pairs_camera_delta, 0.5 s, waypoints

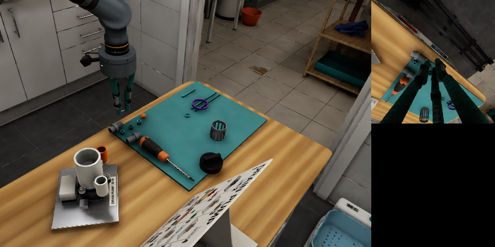R -200 -50 963, -8 75 65, -67 -52 52, 18. Base. Camera 672, 8 -75 -65

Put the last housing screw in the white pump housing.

position x=-41 y=+70 z=-87 rotation rx=-3.6 ry=+32.6 rz=+28.7 grip=-4 | base forward=+0 left=+0 turn_left=+0.0
